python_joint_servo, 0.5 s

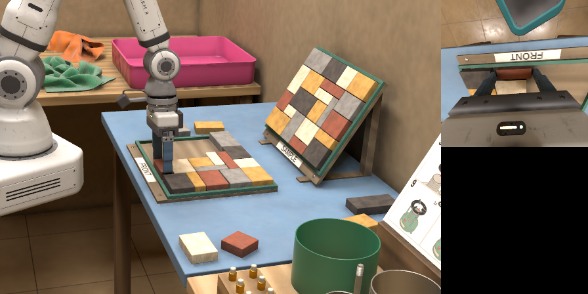R joints 37 17 143 -14 19 1, 303 -205 37, -3 -8 -100, 41 91 -8, 81. Torso joints 423. Camera -619 -1353 661, 64 67 -37, 73 -68 5
arm.servo_j([0.646, 0.293, 2.504, -0.249, 0.331, 0.010])
arm.gripper.move(0.081)
torso.move(0.423)

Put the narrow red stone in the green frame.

arm.servo_j([0.677, 0.291, 2.499, -0.293, 0.333, 0.022])
